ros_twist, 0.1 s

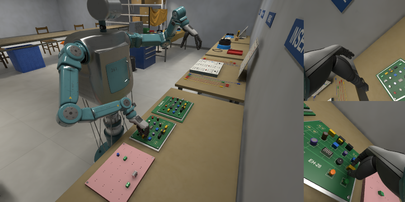R 401 -155 27, 7 1 -100, 100 -6 7, 7, tips 16 31 124, 17 61 126, 7 45 63. L 471 349 448, 0 0 -100, -100 0 0, 96, tips 15 12 123, 21 -106 124, 4 -106 125. Base. Camera 754 -714 682, -40 75 -53, 88 48 1

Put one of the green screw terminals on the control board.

right_twist: {linear: {x: 0.003, y: -0.010, z: 0.062}, angular: {x: 0.00, y: 0.00, z: 0.00}}
right_gripper: {position: 0.008}
right_thumb: {thumb_x: 0.000, thumb_y: 0.000, thumb_z: 0.000}
right_index: {index_x: 0.000, index_y: 0.000, index_z: 0.000}
right_middle: {middle_x: 0.000, middle_y: -0.005, middle_z: 0.016}
left_twist: {linear: {x: 0.000, y: 0.000, z: 0.000}, angular: {x: 0.00, y: 0.00, z: 0.00}}
left_gripper: {position: 0.096}
left_thumb: {thumb_x: 0.000, thumb_y: 0.000, thumb_z: 0.000}
left_index: {index_x: 0.000, index_y: 0.000, index_z: 0.000}
left_middle: {middle_x: 0.000, middle_y: 0.000, middle_z: 0.000}
cmd_vel: {linear: {x: 0.000, y: 0.000}, angular: {z: 0.00}}
